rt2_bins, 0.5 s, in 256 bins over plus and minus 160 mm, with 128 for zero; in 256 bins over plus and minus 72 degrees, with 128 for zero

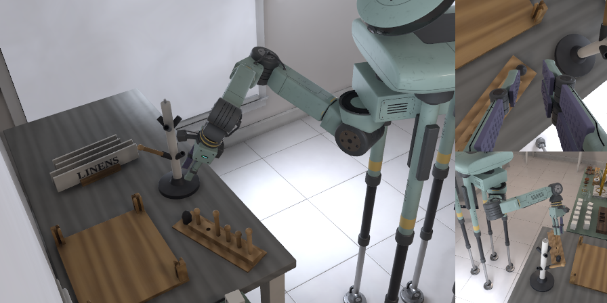R 728 40 223, 44 -27 -86, -18 -96 21, 27. Base. Camera 683 1168 1101, -5 -81 -59, -99 11 -7

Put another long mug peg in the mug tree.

0 72 178 95 141 109 137 198 128 128 128
